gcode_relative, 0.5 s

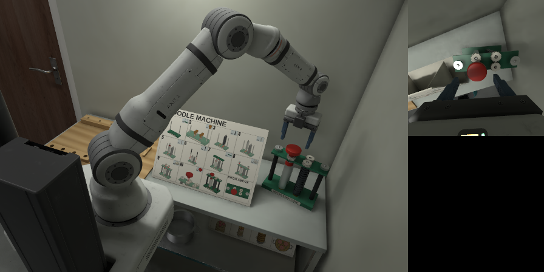R 498 -436 262, 0 0 -100, -25 -97 0, 80. Base. Camera -367 -355 814, 78 24 -57, 33 -94 6

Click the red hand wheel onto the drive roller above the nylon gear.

G91 G1 X-36.5 Y35.8 Z79.6 A-0.1 B-0.1 C0.0 S79.7
